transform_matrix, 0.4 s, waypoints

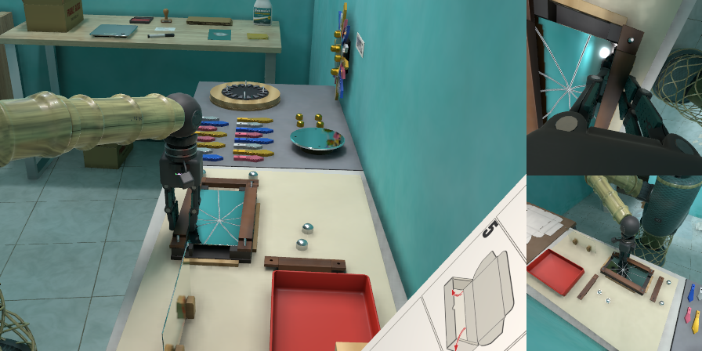R 697 -63 66, 0 0 -100, -100 1 0, 28. Base. Camera 866 -1093 694, 0 89 -45, 100 2 3
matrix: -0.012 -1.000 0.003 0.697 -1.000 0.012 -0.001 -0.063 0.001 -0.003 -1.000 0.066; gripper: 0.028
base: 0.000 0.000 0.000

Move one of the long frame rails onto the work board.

matrix: -0.013 -1.000 0.004 0.696 -1.000 0.013 0.000 -0.063 0.000 -0.004 -1.000 0.100; gripper: 0.023
